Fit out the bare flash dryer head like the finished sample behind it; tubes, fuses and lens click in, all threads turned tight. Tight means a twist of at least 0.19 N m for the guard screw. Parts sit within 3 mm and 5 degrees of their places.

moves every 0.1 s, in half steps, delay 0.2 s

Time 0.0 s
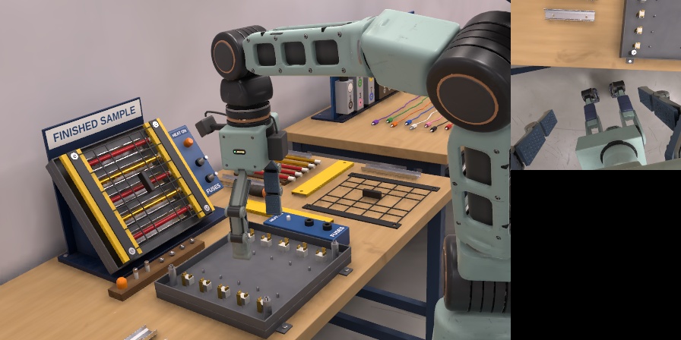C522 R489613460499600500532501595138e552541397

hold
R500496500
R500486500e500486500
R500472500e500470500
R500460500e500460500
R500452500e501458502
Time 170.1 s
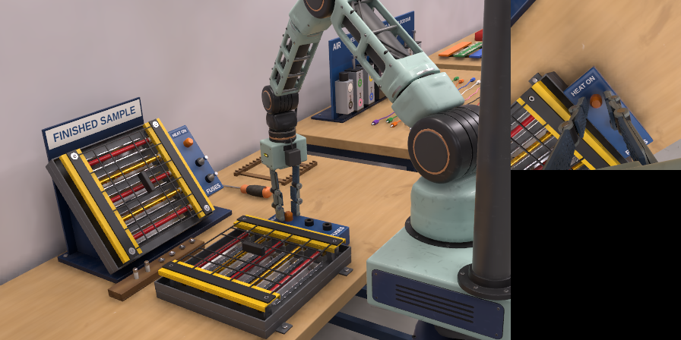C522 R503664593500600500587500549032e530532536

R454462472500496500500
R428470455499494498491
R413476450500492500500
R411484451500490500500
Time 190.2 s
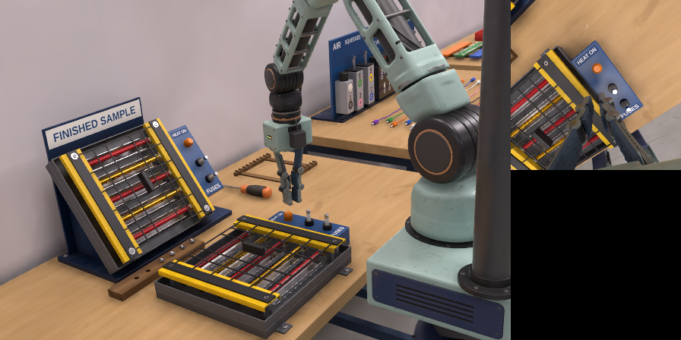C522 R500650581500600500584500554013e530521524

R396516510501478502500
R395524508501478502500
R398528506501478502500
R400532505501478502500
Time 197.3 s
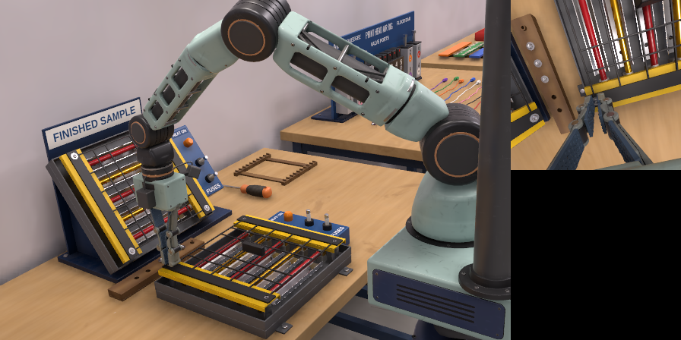C522 R439661537500600500566500425008e493540491

R494510499500600500500
R494512499500600500500
R494512499500594500500
R494512499502560499500
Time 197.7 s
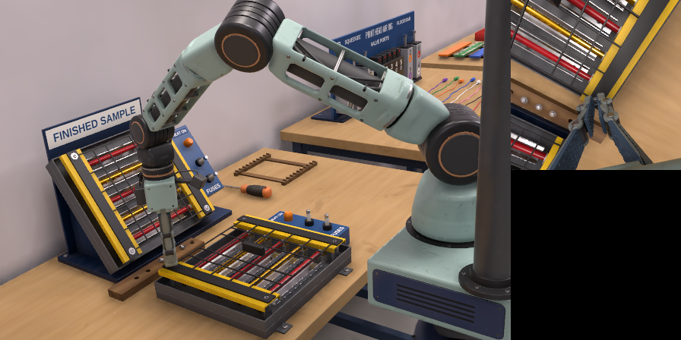C522 R439661537500600500489500401008e491542485

R494510499502522499500
R494510499500504500500
hold
R496510500500498500504
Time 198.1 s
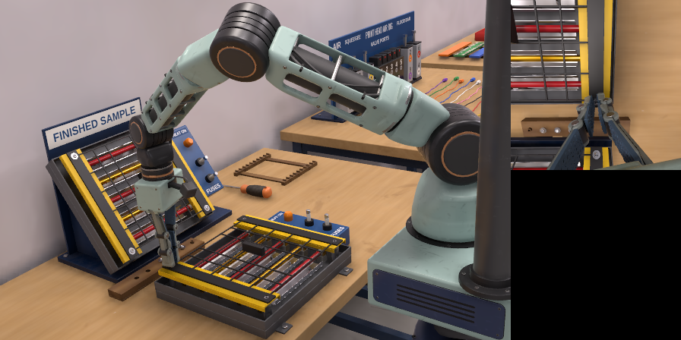C522 R439661537500600500463500407008e490544483

R496502500500492500500
R496494500498480501500
R496494500499448503500e507490507
R500496500501414502500
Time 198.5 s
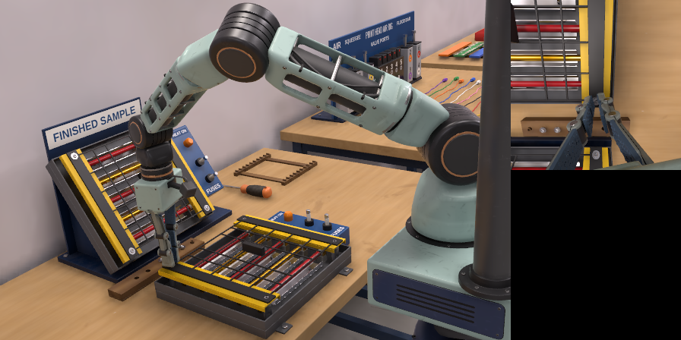C522 R438661537501600500467500405012e490543483

R502498499500400500500
R500500500500396500500
R498500501501396502500
R500500500500396500500
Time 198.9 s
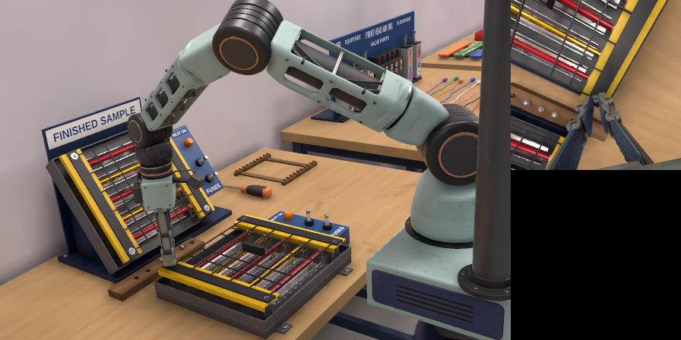C522 R438660537500600500529500404012e492540488

R500500500500398500500
R500500500500398500500
R500500500500396500500
R500500500500398500500
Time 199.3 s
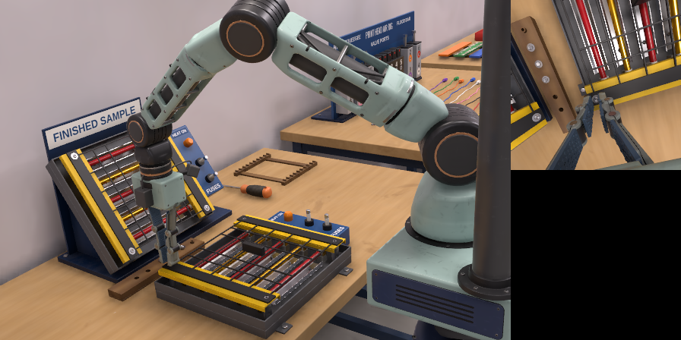C522 R438660537500600500588500453012e495538494

R500500500498398501500
R500500500498398501500
R500500500500398500500
R500500500500398500500
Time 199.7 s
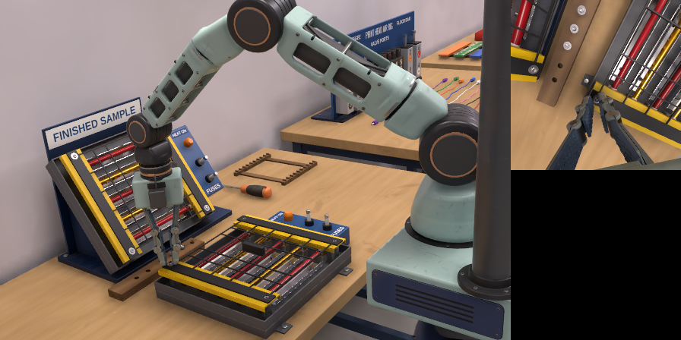C522 R438660537500600500596500528012e498536501

R500500500500396500500
R499500503500398500500
R500500500500396500500
R500500500500396500500
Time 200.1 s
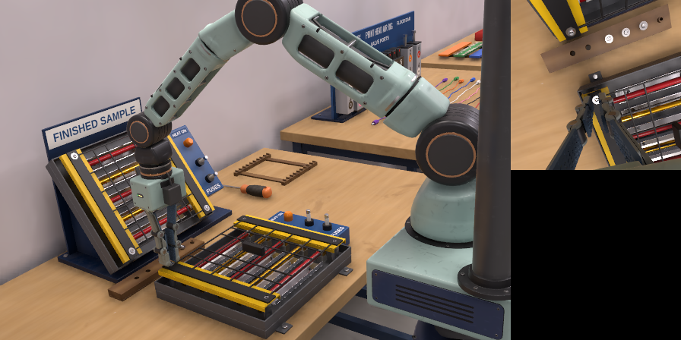C522 R438660537500600500549500587012e501536508

R500500500500398500500
R500500500500398500500
R500500500500396500500
R500502500500398500500
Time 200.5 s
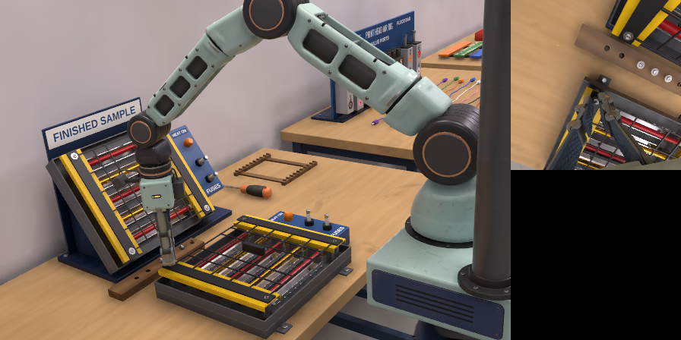C522 R438660537500600500473500596012e504536514

R500502500500398500500
R500502500500398500500
R501500502500396500500
R501500502500396500500
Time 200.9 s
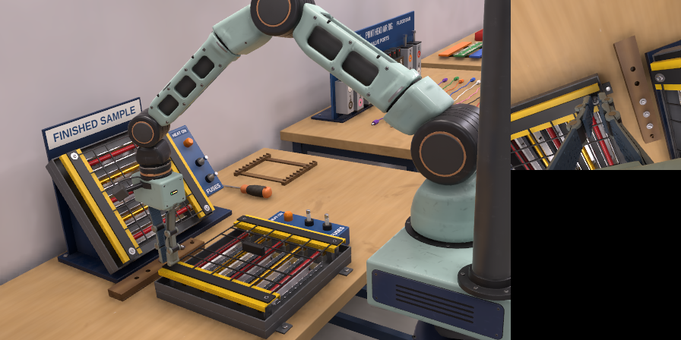C522 R438660537500600500414500550012e507538521

R500500500500396500500
R500502500500402500500
R500508500500434500500
R500514500500474500488
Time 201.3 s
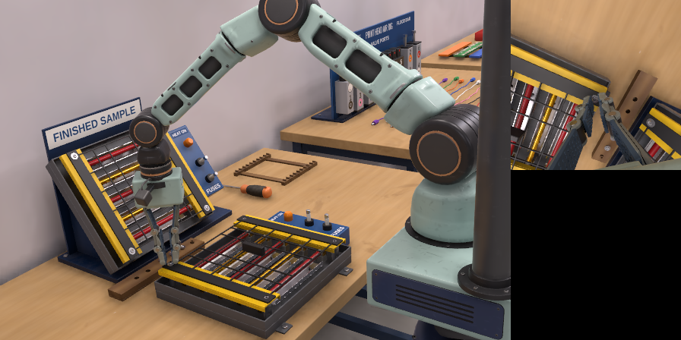C522 R438660537500600500403500475012e510540527

R499512498500534500500
R499510498500584500500
R498510497498608501500
R498510497498612501500
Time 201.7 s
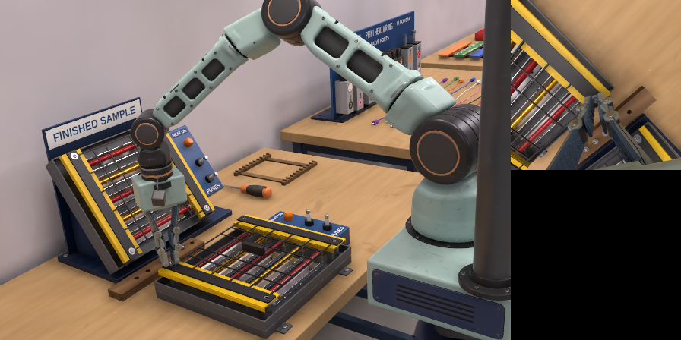C522 R438661537500600500403500474008e509540526

R496508498500616500500
R495508496500612500500
R493508497500612500500
R493508497498612501500
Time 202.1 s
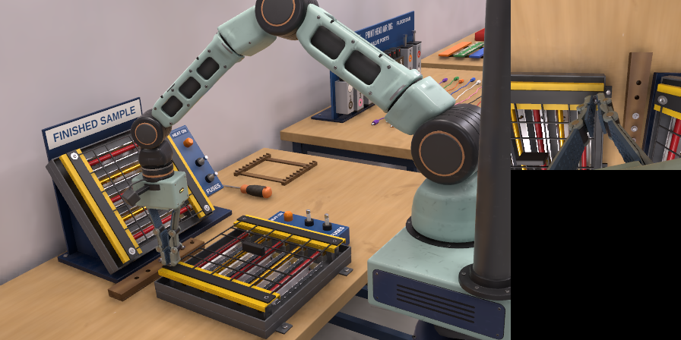C522 R439661537500600500415500553008e506538519

R492508498499614503500
R492508498501614502500
R492508498500614500500
R491508501500614500500
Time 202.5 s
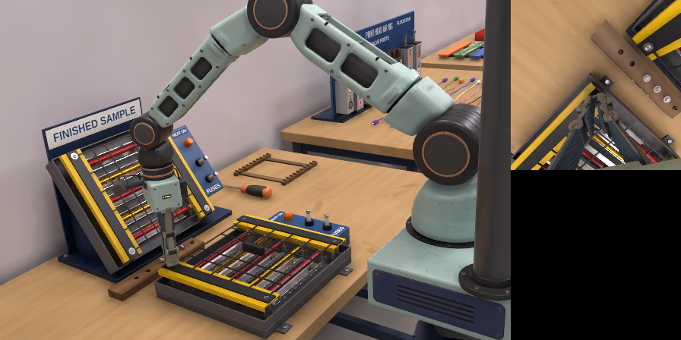C522 R439661537500600500482500598008e503536512

R491508501501612502500
R492510502501614502500
R492510502501614502500
R492510502501616502500
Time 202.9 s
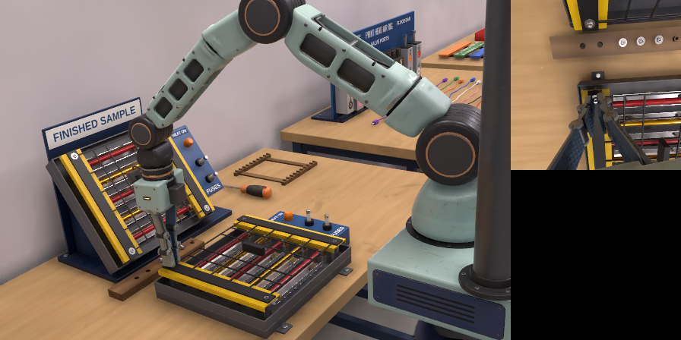C522 R439661536501600499560500580008e500536505

R493510504502614499500
R495510503502614499500
R496510505501614502500
R496510505501614502500
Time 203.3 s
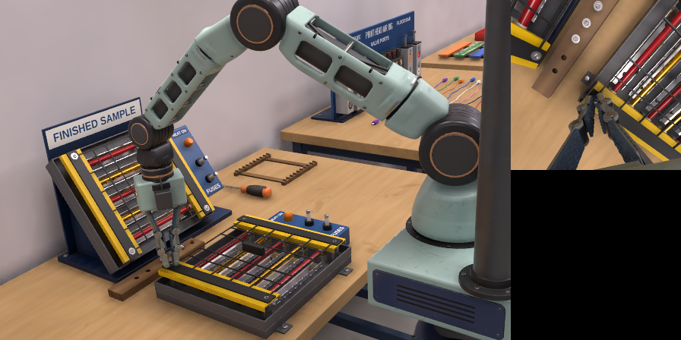C522 R438661536501600499600499510008e496538498

R498510504502614499500
R498510504502614499500
R499510503502612499500
R499510503500614500500
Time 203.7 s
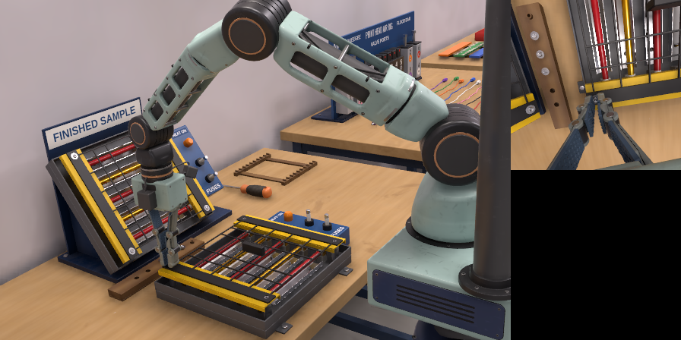C522 R438661536500600500574500433008e493539491

R501510502499612498500
R501510502499614498500
R502510499501614497500e481526462
R502510499501606497500e482528464
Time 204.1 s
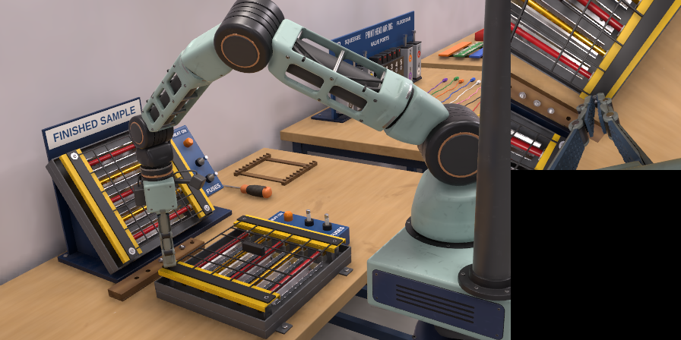C522 R438661537499600499500499400008e491543485

R501510497499568498500
R501510497499528498500
hold
hold
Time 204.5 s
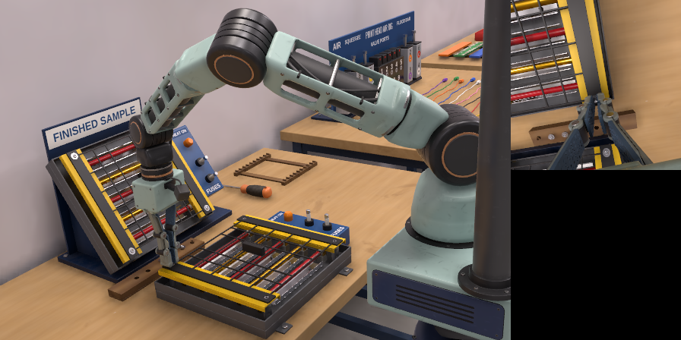C522 R438661537499600500444500417008e488546481

R501502497500492500510
R501494497500478500505
R501492497500446500500
R500496500500414500500
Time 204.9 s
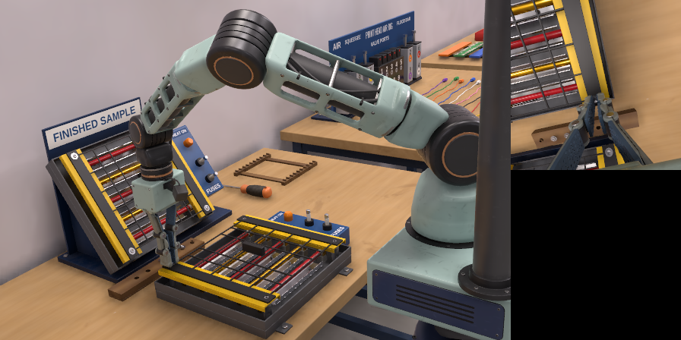C522 R438661537500600500447500415011e489545481

R500498500500396500500
R497498499501394502500
R498500501501394502500
R500500500500392500500
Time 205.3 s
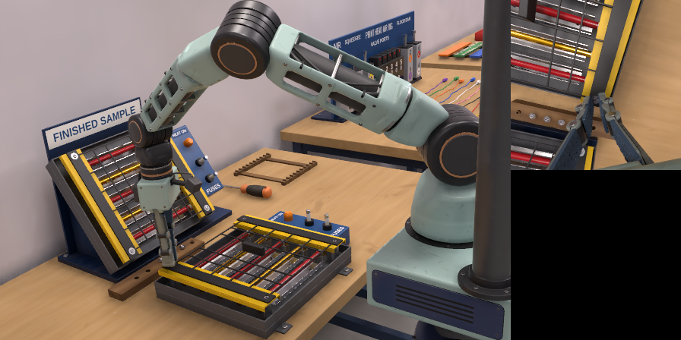C522 R438660537500600500509500400013e492541486

R500500500500394500500
R500500500500392500500
R500500500500394500500
R498500501500394500500
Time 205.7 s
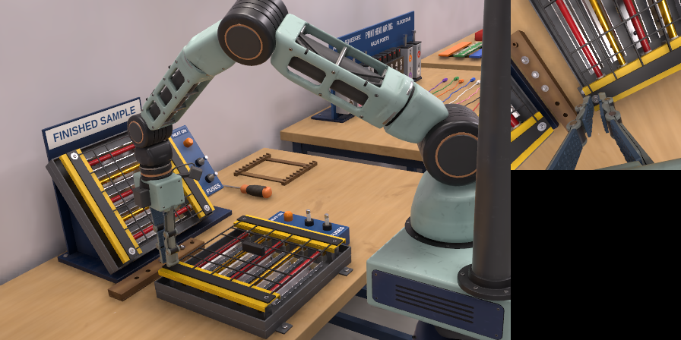C522 R438660536500600500584500446013e495538493

R500500500500394500500
R500500500500392500500
R501500502500394500500
R501500502500394500500
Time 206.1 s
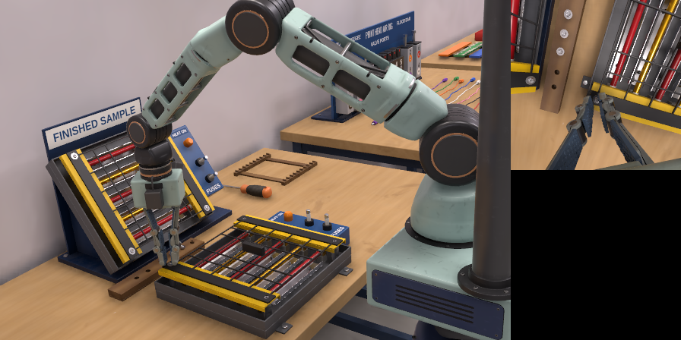C522 R438660537500600501599500513013e498536499

R500500500500392500500
R500500500500392500500
R500500500500392500500
R500500500500392500500
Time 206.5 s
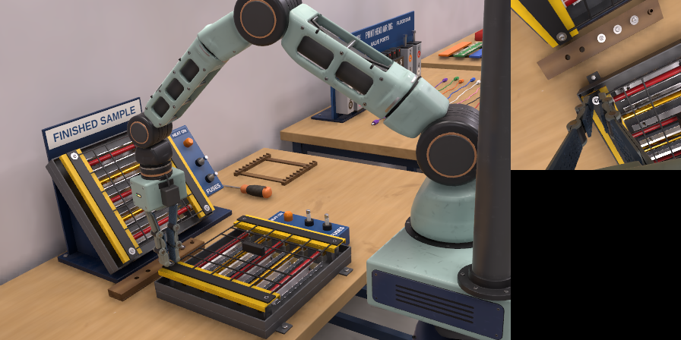C522 R438660537500600501559500581013e501536506

R500500500500394500500
R500500500499394498500
R501500502500394500500
R501502502500392500500
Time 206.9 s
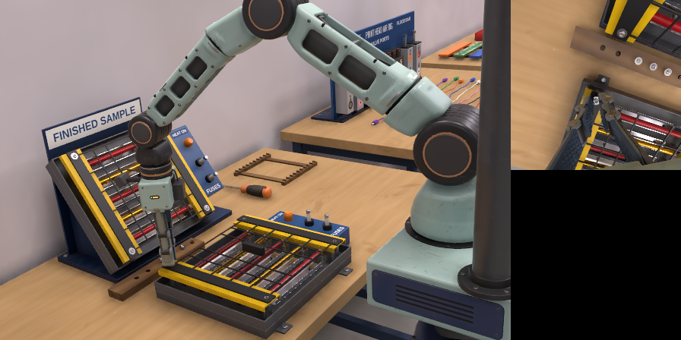C522 R438660537500600500483500599013e504536513

R500502500500394500500
R499500498500394500500
R500500500500394500500
R501500502500392500500
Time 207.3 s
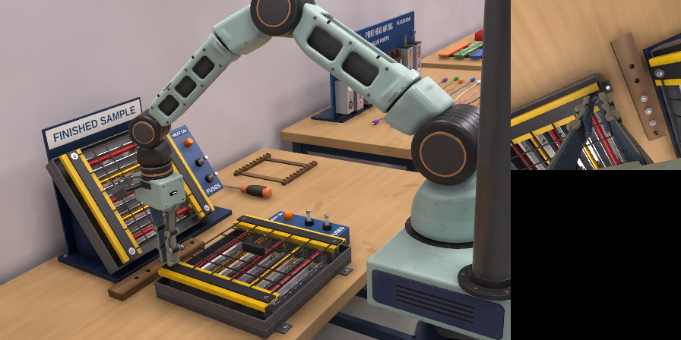C522 R438660537500600500417500556013e507538520

R501500502500394500500
R500502500500398500500
R500508500500430500500
R499514498500472500487
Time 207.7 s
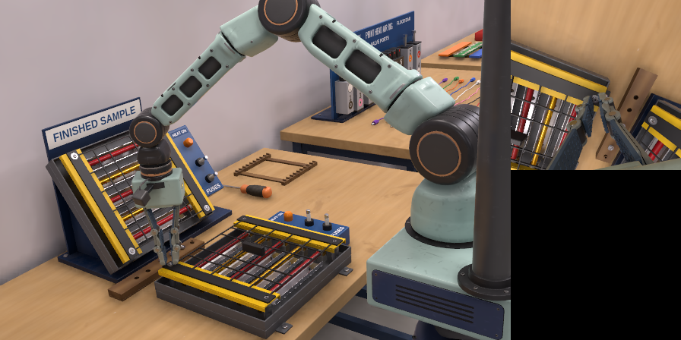C522 R438660537500600500402500479013e510540527

R499512498500532500500
R499510498500584500500
R499510498498608501500
R496510498498614501500
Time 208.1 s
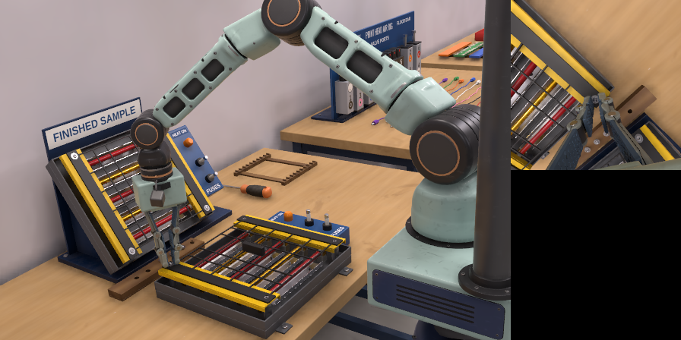C522 R438661537500600500403500476009e509540526

R496510498500614500500
R496510498500614500500e477492458
R493510497500614500500
R493510497500616500500
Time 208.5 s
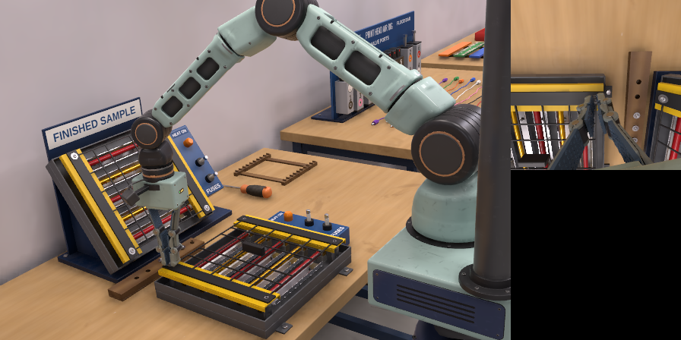C522 R439661537500600500416500555008e506538519

R492510498500614500500
R493510500500612500500
R493510500501614502500
R493510500501614502500
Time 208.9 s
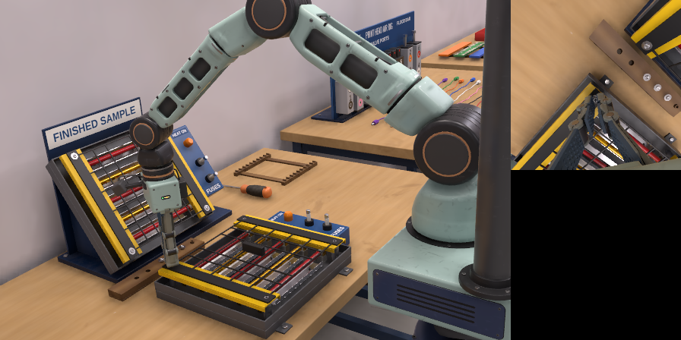C522 R439661537501600500485501599008e502537511

R491510501501614502500
R492510502500612500500
R492510502500612500500
R492510502501614502500
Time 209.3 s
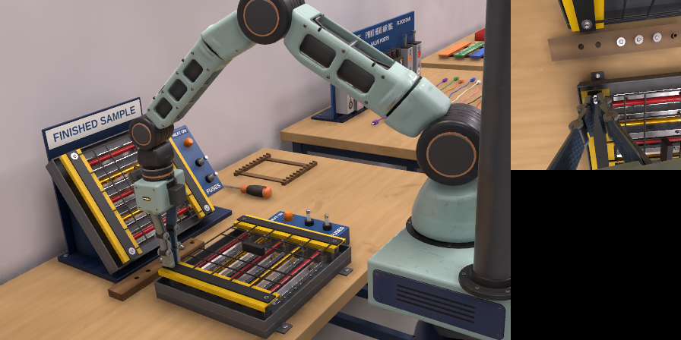C522 R439661536500600500562500578008e499537504

R495510503503614501500
R495510503502616499500
R495510503500614500500
R498510504500612500500
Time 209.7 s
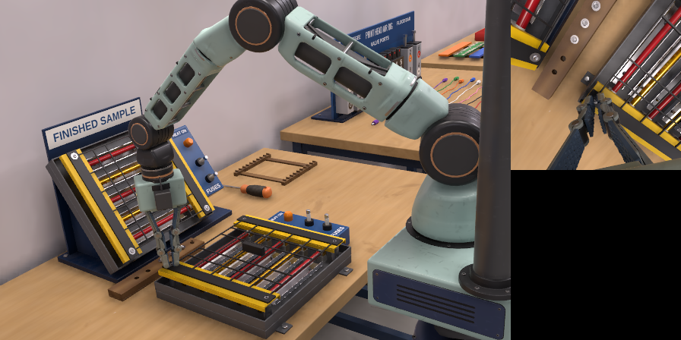C522 R438661536500600500600500506008e496538497

R498510504502612499500
R499510503502614499500
R499510503502612499500
R499510503502612499500
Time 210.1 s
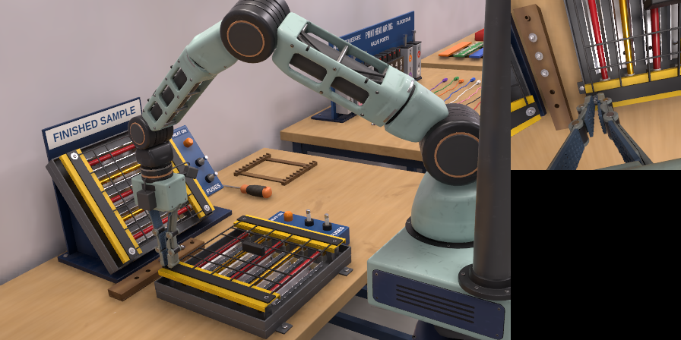C522 R438661536500600499572500430008e493540490

R501510502501614497500
R500510500499614498500
R502510499499614498500
R502510499502604499500
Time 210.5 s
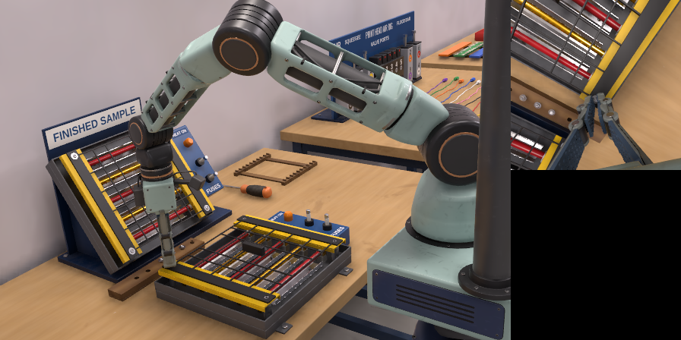C522 R438661537500600500497500400008e490544484

R501510497501566497500
R501510497499526498500
hold
hold
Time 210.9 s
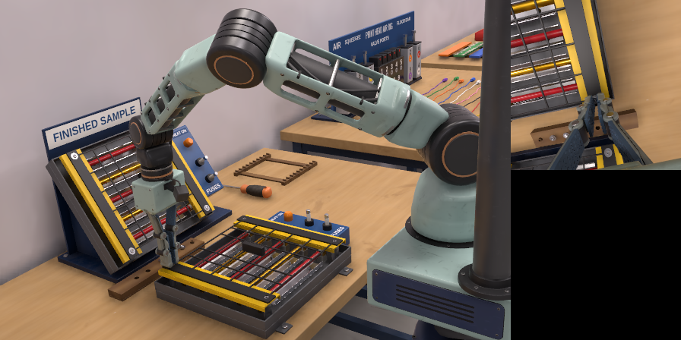C522 R438661537500600500441500419008e488546480

R501500497500494500510
R501494497500480500505
R501492497500446500500e506490506
R500494500500412500500
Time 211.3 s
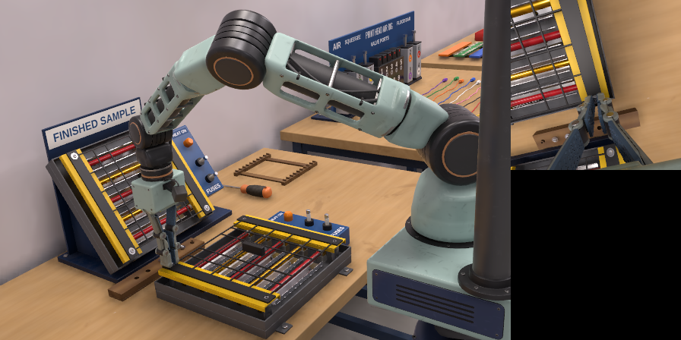C522 R438661537500600500445500417010e489545481

R498498501500396500500
R498500501501392502500
R500500500499394503500
R500500500500392500500
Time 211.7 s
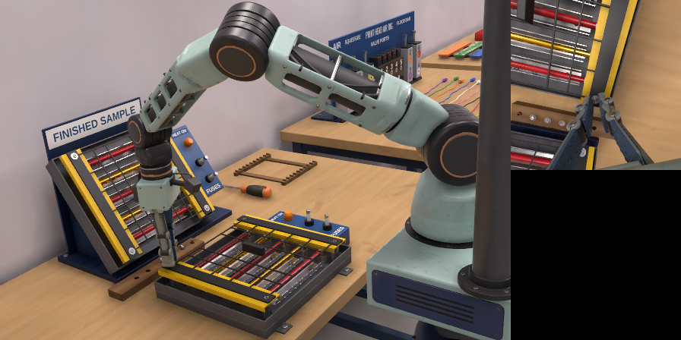C522 R438660537500600500507500400013e491542485

R498500501500394500500
R499500498500394500500
R500498500500394500500
R501500502500394500500
